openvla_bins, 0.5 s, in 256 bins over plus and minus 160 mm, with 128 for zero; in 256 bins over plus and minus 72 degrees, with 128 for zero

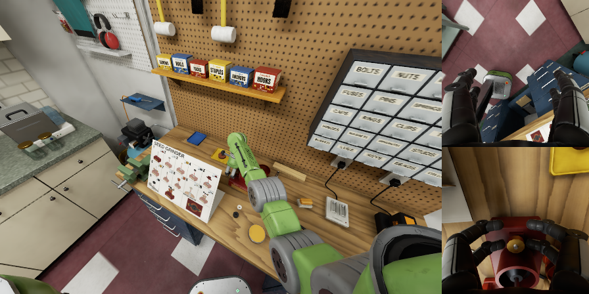R 78 150 888, 0 71 70, 53 -59 60, 33, tips 19 -25 131, 18 25 131, -18 25 131, -18 -25 130. L -678 386 377, 0 71 70, -25 -68 69, 126, tips 18 74 147, 18 -74 147, -18 -74 147, -18 74 147. Base. Head -6 44. Camera 797, 0 -71 -70

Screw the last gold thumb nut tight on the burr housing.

127 131 126 128 108 108 68 128 128 128 128 128 128 128 128 128 128 128 128 128 128 128 128 128 128 255 128 128 128 128 128 128 128 128 128 128 128 128 128 128 128 128 128
